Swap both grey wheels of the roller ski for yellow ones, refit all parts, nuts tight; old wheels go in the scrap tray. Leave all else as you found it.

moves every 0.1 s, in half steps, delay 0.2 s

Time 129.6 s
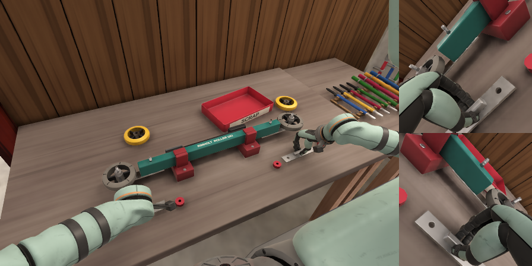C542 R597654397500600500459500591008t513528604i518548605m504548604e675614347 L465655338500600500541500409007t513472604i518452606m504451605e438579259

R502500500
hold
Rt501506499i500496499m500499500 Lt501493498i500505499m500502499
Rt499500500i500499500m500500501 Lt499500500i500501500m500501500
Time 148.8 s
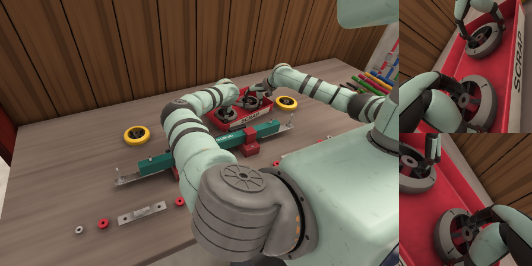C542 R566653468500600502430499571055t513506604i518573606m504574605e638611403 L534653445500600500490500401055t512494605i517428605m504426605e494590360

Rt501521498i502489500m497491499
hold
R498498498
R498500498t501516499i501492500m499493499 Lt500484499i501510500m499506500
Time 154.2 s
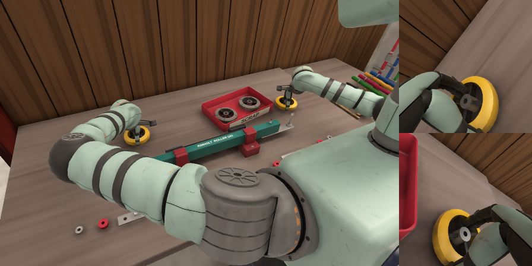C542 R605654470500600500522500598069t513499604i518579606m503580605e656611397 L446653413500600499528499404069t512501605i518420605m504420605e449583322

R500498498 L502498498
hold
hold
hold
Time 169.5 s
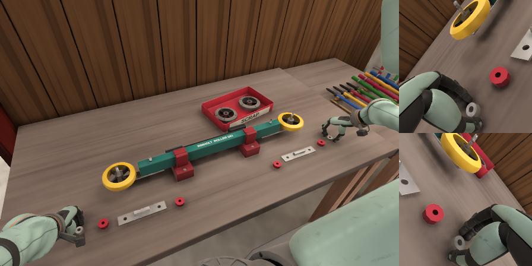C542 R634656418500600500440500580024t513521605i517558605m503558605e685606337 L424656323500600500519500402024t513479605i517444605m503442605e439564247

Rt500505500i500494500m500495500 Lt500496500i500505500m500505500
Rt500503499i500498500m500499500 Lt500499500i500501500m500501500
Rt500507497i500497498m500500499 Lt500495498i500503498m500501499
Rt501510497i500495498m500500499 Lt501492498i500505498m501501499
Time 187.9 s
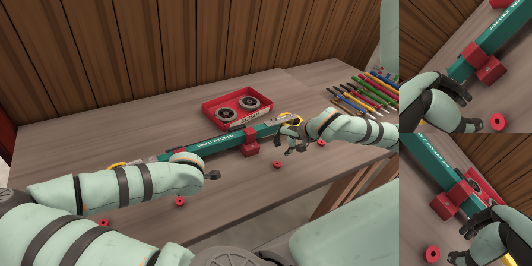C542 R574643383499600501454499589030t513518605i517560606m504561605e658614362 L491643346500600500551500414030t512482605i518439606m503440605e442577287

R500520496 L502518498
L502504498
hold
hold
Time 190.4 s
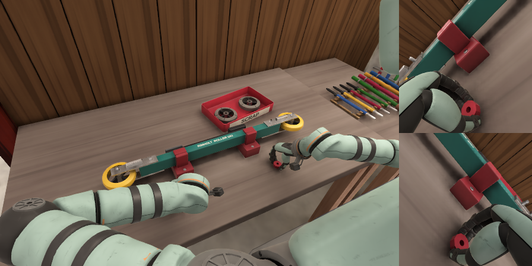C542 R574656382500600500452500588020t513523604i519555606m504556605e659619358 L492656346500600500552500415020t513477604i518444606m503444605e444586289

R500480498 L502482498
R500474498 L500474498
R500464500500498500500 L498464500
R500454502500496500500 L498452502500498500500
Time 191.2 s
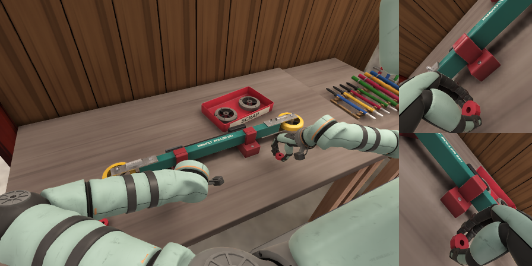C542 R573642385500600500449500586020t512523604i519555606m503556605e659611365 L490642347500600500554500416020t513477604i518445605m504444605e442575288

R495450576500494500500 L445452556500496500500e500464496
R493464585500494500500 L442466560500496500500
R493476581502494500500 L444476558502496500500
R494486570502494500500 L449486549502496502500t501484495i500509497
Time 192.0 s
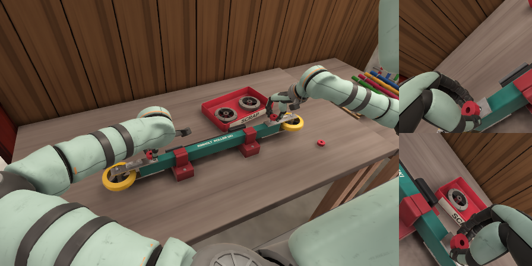C542 R571627414500600499442501582020t512523604i519555606m503556605e653602373 L469627369500600500559500419019t513477604i518445605m504444605e442567288

R502498498 Lt502482494
hold
hold
L500498498
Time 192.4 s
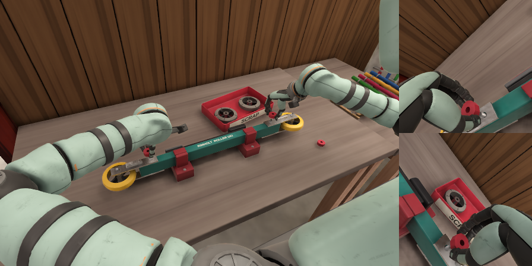C542 R571627415500600500441500581020t512523604i519555606m503556605e653602373 L468627369500600500559500419019t512476604i519445605m504444605e442567288

R500500498 L502500498
R500504498 L504506498
R500508498 L504508498
R500508498 L502508500
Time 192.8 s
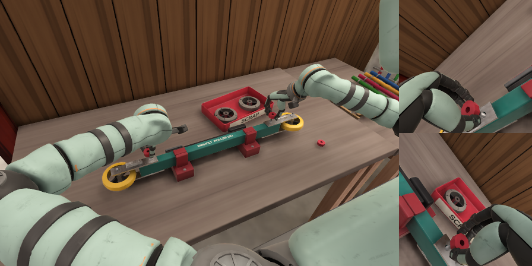C542 R571628416500600500441500581020t512523604i519555606m503556605e653603373 L468628369500600500559499419019t512476604i519445605m504444605e442568289

R500506498 L502506498
R500506498 L502506498
R500504496t504519494i498486495m501493497 L500504498
hold
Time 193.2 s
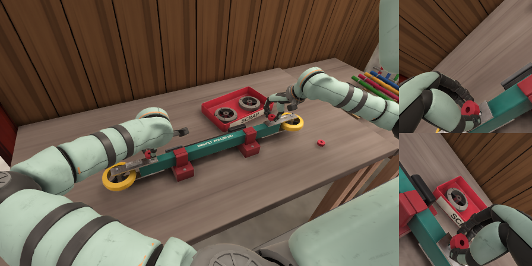C542 R571630416500600500441500581020t512523604i519555606m503556605e653604372 L469630370500600500559500419019t512476604i519445605m504444605e443569289

hold
Rt501517495i498488496m500495498
R502496498t500514496i499490497m500497499
hold
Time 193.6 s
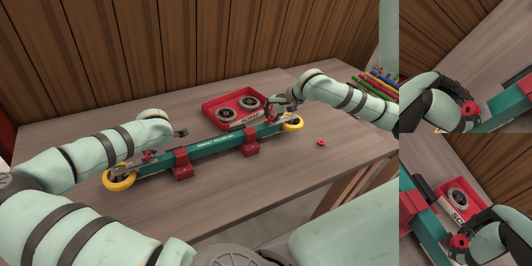C542 R571631415500600500441500581020t515522604i518555605m504555605e653604372 L469631370500600500559500419019t512476604i519445605m504444605e443569289

Ri500490497
hold
hold
R502500498 L502502498
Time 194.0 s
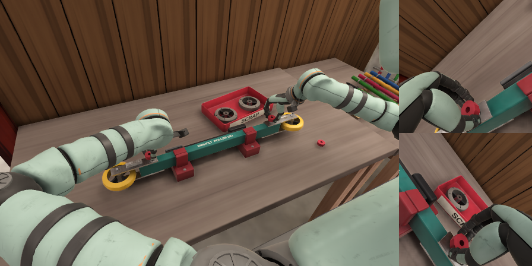C542 R571631415500600500441500581021t514522604i518555605m504555605e653604372 L469631370500600500559500419019t512476604i519445605m504444605e443569289

R502504498 L502506498
R500506498 L500506498
R500506498500508500500 L500504498502508500500
R502502496498546498500t499514497e474512508 L500500496500546500500
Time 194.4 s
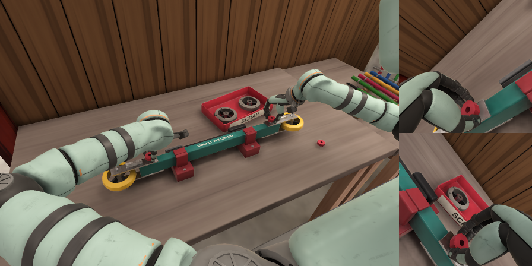C542 R571632415500600500441500581021t514522604i518555605m504555605e653605371 L469632370500600500559500419019t513476604i519445605m504444605e443570289

R502498496498586498500t499515496i499489497 L498500494500586500500
R502498496500600500500t500515496i499487496m500494498 L498500494500600500500
R502498498502598500500t501518494i499485495m500493497 L498498494500598500500
R502498498502568498500i499484495 L498498498502568500500i498512496
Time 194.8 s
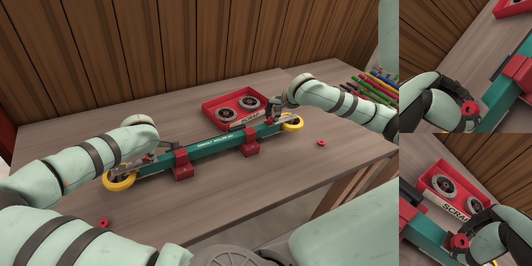C542 R571632415500600499490501600021t513524604i518556606m504556605e644607374 L469633369500600499510499400019t514476604i519445605m503444605e440570281

R502498498502528498500 Le500496500
Rt500516495i499486496m501494498 L500498498500506500500
Rt500517494i499485495m501493498
Rt500518494 L498498498
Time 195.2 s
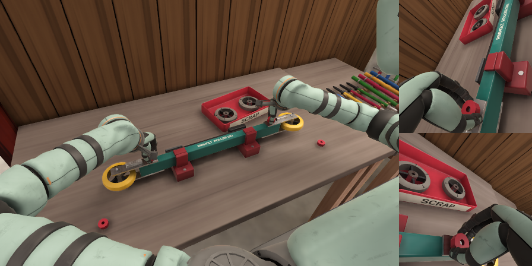C542 R571633415500600500521500598020t513523604i518556606m504556605e637607376 L468633369500600500479500402019t515476604i518445605m503445605e440568280

Lt497483494
Rt500516495i499487496m500494498 Lt497484495i500511497
R502498498t500507498i499494498m500497499 L496496500500498500500t499493498i500505499m500502499
R500498500t500499500i500501500m500501500 L494496502t501500500i499500500m500499500
R494498506500496500500t500499500 L489496509500494500500t500501500i499499500
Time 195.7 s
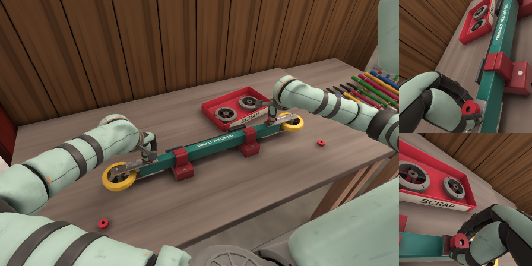C542 R571633415500600500521500598020t513523604i518555606m504556605e637607376 L468633369500600500479500402019t515476604i518445605m503445605e440568280

R489498515500492500500t500499500i500502500m500502500 L483496517500492500500t499501500i499498500m500498500
R489498523500490500500t501499500i500503500m500503500 L485498523500488500500t498500499i500498499m500497500
R492498529500488500500t501500499i500504500m500504500 L492498529500486500500t498499499i500496500m500496500
R500498530500486500500m500502500 L502498532500484500500t498496499
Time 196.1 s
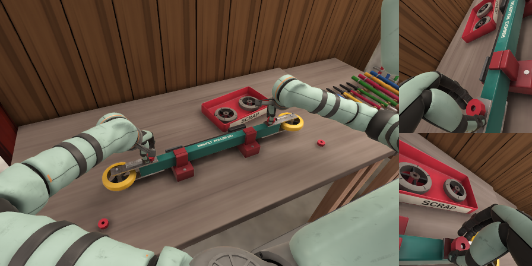C542 R569633417500600500517500599028t512517605i518557605m504557605e636607377 L466632371500600500484500401028t517484605i517443605m503443605e440569282

R510498529500486500500t500505499 L512498529500484500500t500493499
R521496521500488502500t499507499 L519498521500484500500t503491499
R531494510500486502500t497507499 L529496512500484500500t505491499
R532494498502486500500t493505499 L534496498500482500500t508493499
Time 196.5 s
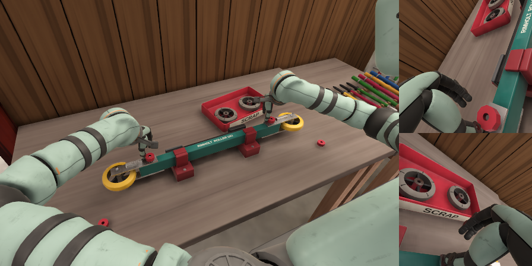C542 R568633424500600499507501600033t517515605i518560606m504560605e638605377 L465633377500600500495500400033t510485604i517440605m503440605e442570287

R531498486502486500500t491501500 L533496486500482502500t509498500
R520498475500484500500t491497501 L520496475500484502500t508503501
R506498468500484500500t493493501 L506496470500484500500t504505501
R490498471500486500500t497492502 L492498472500484500500t497505501
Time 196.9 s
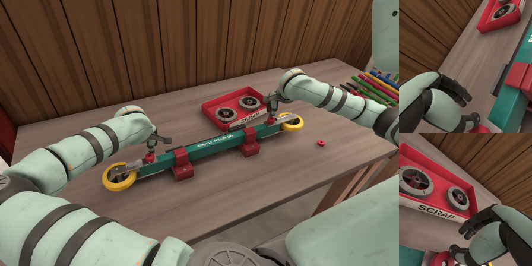C542 R574632423500600500497500600022t513526603i518560606m504560605e645605375 L471633377500600500507500400023t517475603i517440605m503440605e442570287

R481500479500488500500t499494501 L481500479500484500500t495505501
R475500488500488500500t502495501 L475498488500484500500t494504501
R472498496500486500500t504497500 L470496494500484500500t492504501
R472496504500486500500t506500500 L468498502500484500500t490500500
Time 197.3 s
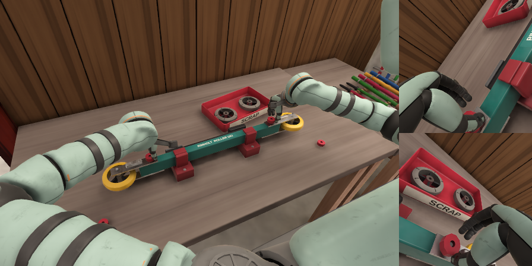C542 R572633418500600500487500599031t507517604i518560606m504560605e645606375 L469632372500600500519500402028t520481604i517440605m503440605e441569284

R475496514500488500500t508503500 L471500512500484500500t490496499
R481498521500488500500t508507500 L479500521500484500500t492492499
R494498526500486500500t506511500 L492498527500484500500t497490499
R510498525500486500500t503512499 L508498526500486500500t500492499
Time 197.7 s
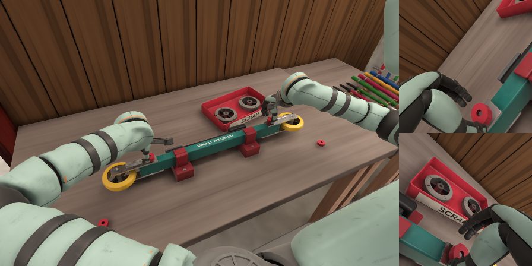C542 R567632419500600500476500597040t512509605i518560606m504560605e642606376 L463632373500600500531500405036t510488605i517440605m503440605e441569286

R523496521500488500500t499511499 L519496519502486502500t502495499
R531494508500488502500t496508499 L526496506500484502500t504497500
R532496496500486502500t493503500 L530496494500484500500t505500501e509496521
R527496484502486500500t492498500 L527496484500484500500t506503501
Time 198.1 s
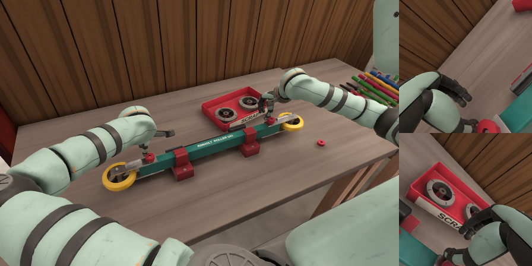C542 R568632424500600499467501594026t520522604i518560606m504560605e645604375 L464633378500600500542500409025t507477603i517440605m503440605e443570291

R520496473502486500500t492494501 L520496475500484500500t506508502
R506498470500486500500t494490502 L508498467500486500500t504511502
R492500468498486500500t498487503 L494500466500486502500t501513502
R480500473500486500500t501486502 L480500471500484500500t498513502
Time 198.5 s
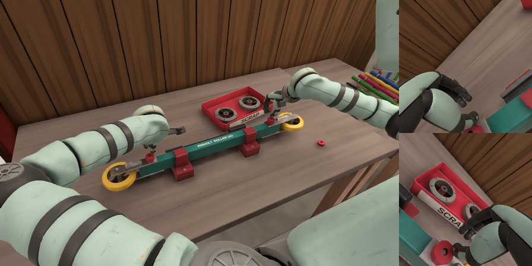C542 R572632421500600500457500590019t511529602i518560606m504560605e651604373 L469632376500600500552500415020t516472603i517440605m503440605e444569292

R473498482500486500500t505489502 L473498480500484500500t495510501
R470496494500486500500t507494501 L467498490500484500500t493506500
R470496504500488500500t508499500 L468498500498484500500t492500500
R477498513500488500500t507504500 L473498510498484500500t493495500
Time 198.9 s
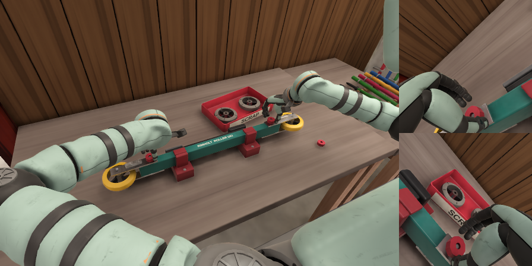C542 R569633417500600500448500585036t507512605i518560606m504560605e649605373 L466632371500600501562501422037t519489605i517440605m503440605e443568289

R485498523500486500500t505507500 L481498517500486502500t495491499
R498498526500486500500t502510499 L493498522500486500500t499488499
R510498525500488500500t499512499 L506500524500484500500t503487499
R523496519502488500500t495512499 L519498519500484502500t507488500
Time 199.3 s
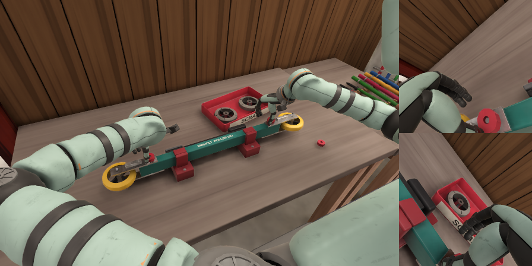C542 R564632420500600500439500579040t519509605i518560606m504560605e646604375 L460632373500600500571500429039t507491604i517440605m503440605e444569293

R533496510502486500500t490510499 L529498512500484502500t509492500
R536496498500486500500t488503500 L532498498500484500500t509498501
R531496482500486500500t489497501 L531498484500484500500t508502501
R518498471500486500500t491491502 L520496473500484500500t505506501
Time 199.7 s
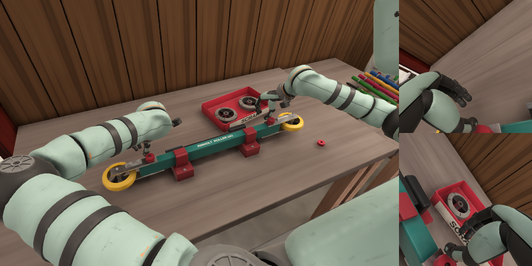C542 R567632423500600500432500573021t519528602i518560606m504560605e650603374 L463633377500600500579500438021t510474603i517440605m503440605e447569299

R504498468500486500500t495487503 L508496467500484500500t502509502
R500498468500490500500t499485503 L506498468500488500500t499510502
R504500470t504487502 L510502473t496510501
R505500480t507492501 L507502482t494508501
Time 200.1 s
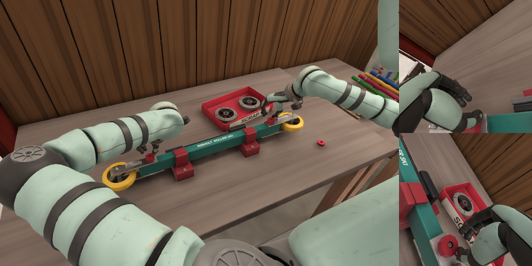C542 R571632418500600500425500566025t505524603i518560606m504560605e654603372 L467632372500600500585500448024t521476604i517440605m503440605e447568299

Rt505499500i500501500 Lt495503500
Rt503503500m499500500 L502498498t496499500
hold
Ri500499500 Lt499498500
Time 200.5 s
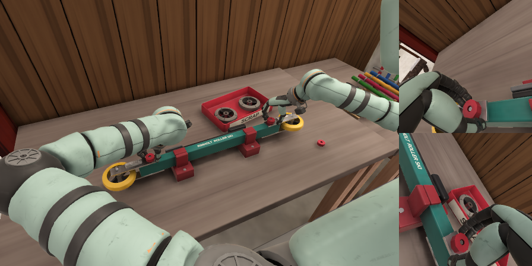C542 R571633415500600500424500566034t511515604i518561606m504560605e655603371 L468633369500600500586500449032t514485605i517440605m503440605e447568298

hold
hold
hold
hold
R490496501 L488496497
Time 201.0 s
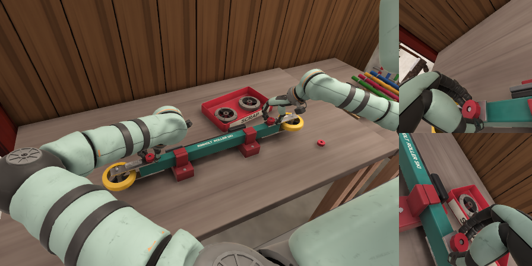C542 R571633415500600500425500566031t512518604i518560606m503560605e655603371 L468633369500600500586500449030t513482605i517440605m503440605e447568298

R478494501 L476494496
R474494500 L472494496
R472494502 L472494498
R474496508t501505500 L474496504t500495499
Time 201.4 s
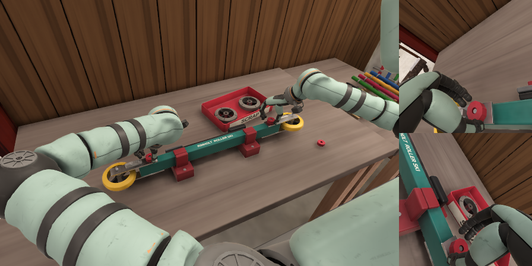C542 R568633416500600500425500566034t512514605i518560606m503560605e652604373 L465633369500600500586500449034t513486605i517440605m503440605e446567296

R479498515t501508499 L477498513t500492499
R488498525t500510499 L483498523t502491499
R500498530t498511499 L494498528t504491499
R516498527t495510499 L510498527t506492499
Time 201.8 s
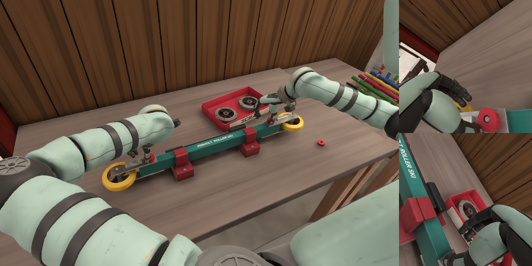C542 R563632418500600500425500566034t518514605i518560606m503560605e647604375 L460632371500600500586500449032t508485604i517440605m503440605e445568296

R525496520t493505499 L523498523t506496500
R521490515t493501499 L533496510t506499500
R510482507500492500500t498496500e496498502 L534496498t505503501
R508482494500458500500t500495501e498500500 L525496484t502505501
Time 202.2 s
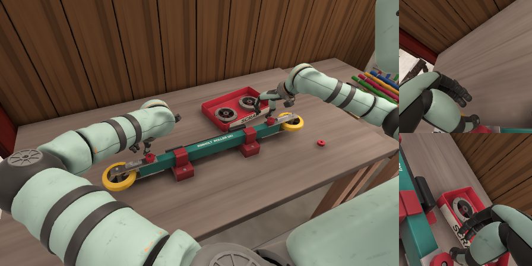C542 R566632423500600500425500566024t512524604i518560606m503560605e648603375 L463633376500600500586500449023t514475603i517440605m503440605e448569300

R509488479500424500500t501495501e502498500 L517496477t500507501
R512494475500408500500e492498504 L513488485t498507501
R513496477500404500500e475498512 L512482493t495508501
R511496479500404500500 L507484488500494500500t494506501
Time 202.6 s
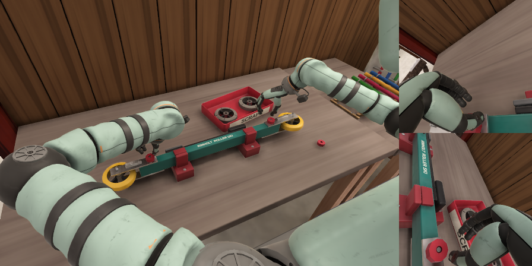C542 R568630421501600500403501523029t512519604i518560606m503560605e648602375 L467632373500600500586500449026t518479604i517440605m503440605e448568300

R509496481500404500500 L503488482500488500500t496502500
R507496482500404500500 L501492482500484500500t498499500
R507496484500404500500 L503498484500484500500
R505496488500404498500 L503504490
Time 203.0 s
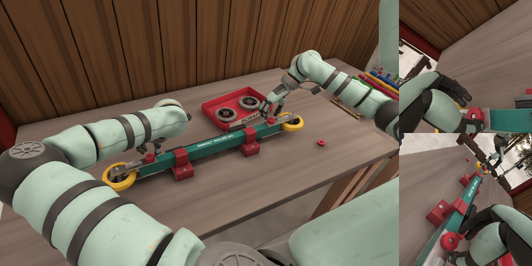C542 R570630417500600500412500452030t512518604i518560606m503560605e639599379 L468630370500600500590500456031t513484605i517440605m503440605e448566300

R503498492500410498500 L502506496
R502500494500444498500 L500512498
R502506496 L500514498
R504512496 L502508498
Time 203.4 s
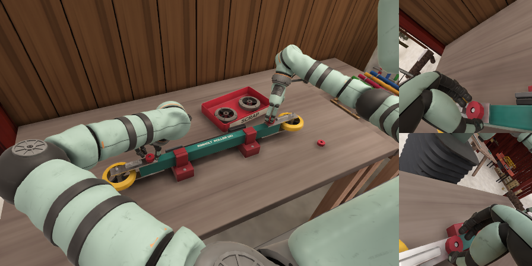C542 R571630415499600500455499411030t512518604i518560606m503560605e626593383 L468632369500600500591500459030t513482605i517440605m503440605e448566301

R504514498
R502508498
hold
hold
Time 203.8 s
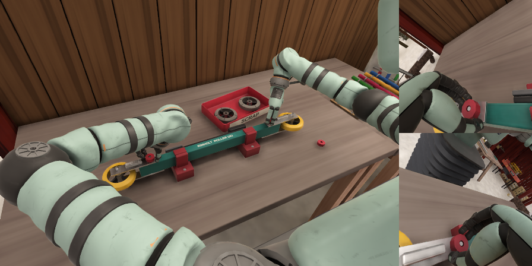C542 R571633415500600500456500410030t512518604i518560606m503560605e626595383 L469633369500600500591500459030t513482605i517440605m503440605e448567301

hold
Rt501503500i500496500m500498500 Lt500497500i500503500m500502500
R500496498500504500500t501505500i500494500m500496500 L500496498500504500500t500495500i500505500m500505500
R500496498500506500500i500494500m500496500 L500496498500506500500t500495500i501505500
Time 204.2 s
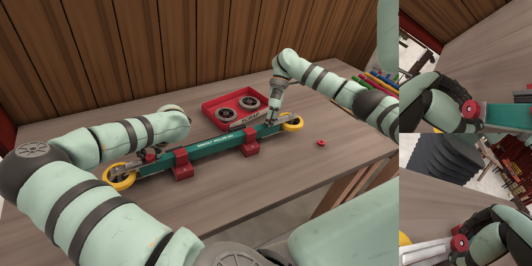C542 R571633415500600500456500410029t512519604i518559606m503560605e626595383 L468633369500600500591500459029t513482605i517440605m503440605e448567301

R500498498500508500500t500499500i500494500m500496500 L502496498500508500500t500495500i501506500m500505500
R502498498500512500500t500499500i499499499m500496500 L502496498500512500500t500501500i500501500m500505500
R502496498502518500500t500501500i499497499m500498500 L502496498500520500500t501490497i499508498m500503499e493500488
R502498498502544500500t501512497i499490497m500497499 L502498498500550500500t502479493i499515495m500505497
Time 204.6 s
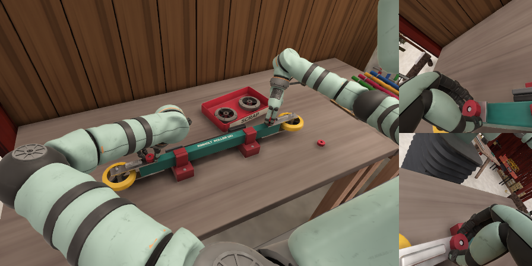C542 R571633415500600500450500413024t513520605i518555606m503556605e627595383 L468633369500600500588500453023t513479605i518443606m503445606e447568299

R502498498500572502500t502523493i499484495m500494497 L502498498500584500500t503471488i499520492m501508496
R502496498500584502500t503530488i499479492m500491496e560536474 L502496498500600498500t502479493i500515495m501506498
R502496500500586500500 L502496498500602498500t502479492i500516494
R502498500500584502500i498480492m501491496 L502498496500600500500t502476491i499518493m500507497e487490457
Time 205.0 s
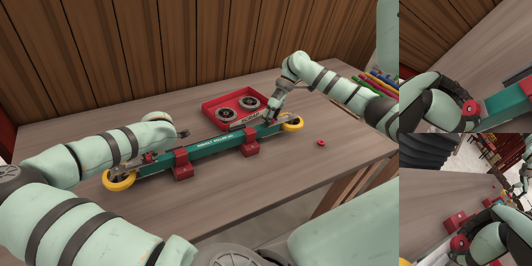C542 R571633415501600500416501445019t512522604i518553605m503555605e638601379 L468633369500600499551499414019t513476604i518444606m503446605e442569287

R502496500500582502500t504528489 L502498496500598500500t503473489i498520492m500508496
R502496500500578502500 L502498498500594498500m500509496
R502496502500576500500 L500498500500590498500t503475490e500526502
R504496502500556500500 L500496498500592498500
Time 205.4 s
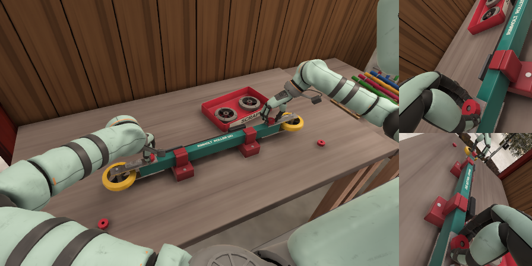C542 R571633415500600500400500505020t512523604i515554605m504554605e650605373 L468633369499600499479499402019t513475604i516443605m503445604e440567280

R504496502502524502500 L502496498502600498500
R504496502502506500500 L504496498502604498500
L504496498500604500500t498476490i502522492m501507497
L504496498500604500500t497478492i502521493m501506498
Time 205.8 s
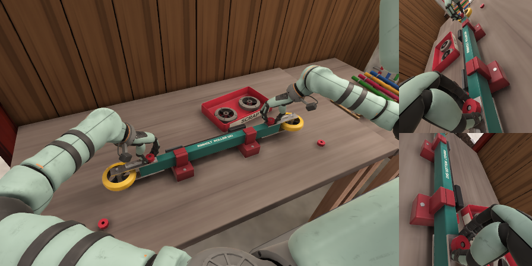C542 R570633415500600500404500529020t510523604i515554605m504555605e654604371 L468633369500600500419500442018t517475604i515443605m502447604e442577286

L504496496500604500500t497476490i501522492
L504496496500576500500m501508497
L504496496498534502500
hold
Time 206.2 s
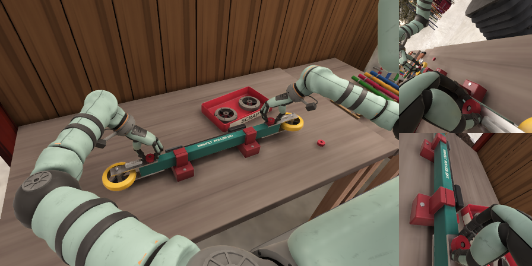C542 R570633415500600500404500529020t510522604i515554605m504555605e654604371 L468633369501600501400501508018t515475604i516443605m502446605e450581302

Rt508528489
Lt497476490m501507497
R504496502500526500500 Lt498488496i501510497m501503498
R504496502500562498500e504506498 L504494496t500501500i500499500m500499500
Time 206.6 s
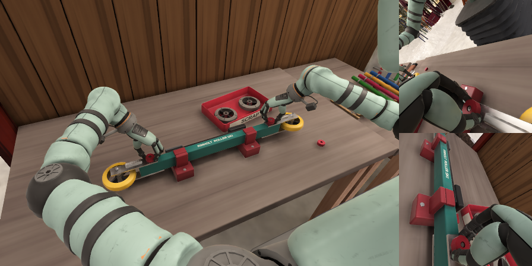C542 R570633415500600500404500529020t510523604i515554605m504555605e654604371 L468633369501600500401501512018t515475604i516443605m502447605e451581303

R506496504500562500500
R506496504502532500500 L502492496t500501500i500498500m500498500
L502486496t500501500i500498500m500498500
L504480498t500503500i500497500m500498500
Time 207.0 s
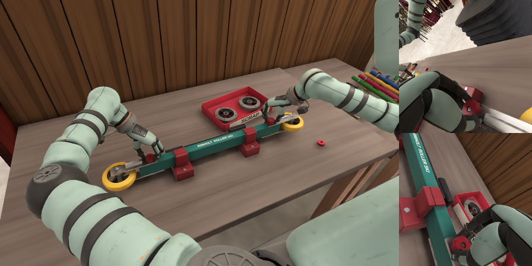C542 R570633414499600500420500560019t509523604i515553605m504555605e655605370 L468633369501600500401501512023t515478604i516441606m502444605e450581303

Rt510529488m499490496 L504482498500472502500t499504500m501497500
L504490498500430502500t498504500i501499500m501497500
L504496498500406500500i501501500
L502496500500400500500i501501500m501499500
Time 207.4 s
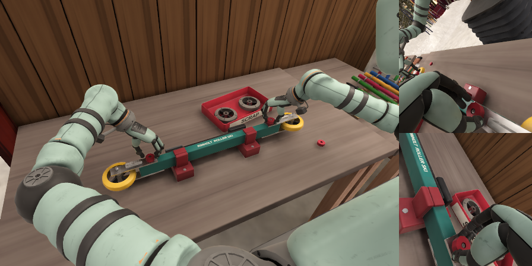C542 R570633414499600500420499560019t508523604i515553605m502556605e655605370 L468630369499600500401499487029t514481604i516438606m503440605e446580297

L502496500500398500500t499500500i501501500
Rt511529489i502480492m501490497 L504496500502396500500e480458443
L506496500502398500500
L506496500502404500500
